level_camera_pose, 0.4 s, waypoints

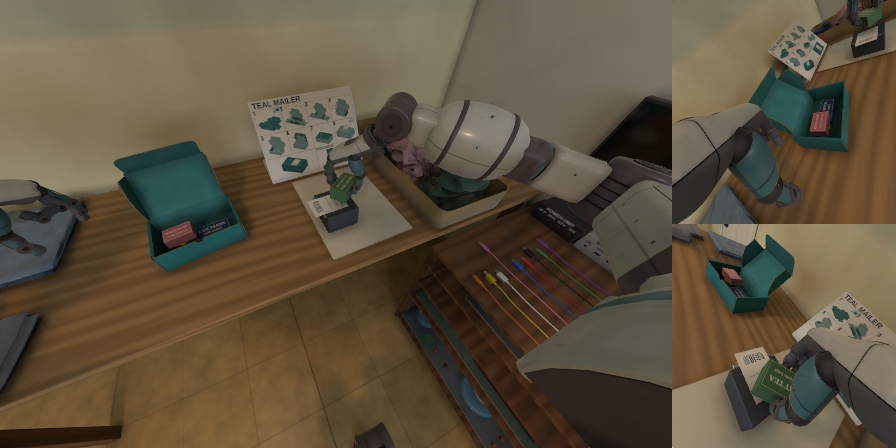R 25 446 546, 0 100 -1, -88 0 48, 49, tips 22 22 153, 30 91 154, 6 92 154. L -615 386 314, -4 100 6, -32 5 -95, 50, tips 21 -10 153, 21 -106 155, 9 -54 93. Base. Camera 590, 0 76 65, 100 0 0
R506612387500600499412500548049t500500500i500500500m500500500 L346596329496600506468505405050t500500500i500500500m500500500 B500500500

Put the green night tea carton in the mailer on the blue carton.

R468612376500600499425500566034t501517497i500489498m500494498 L346596329496600507468505405050t500499500i501500500
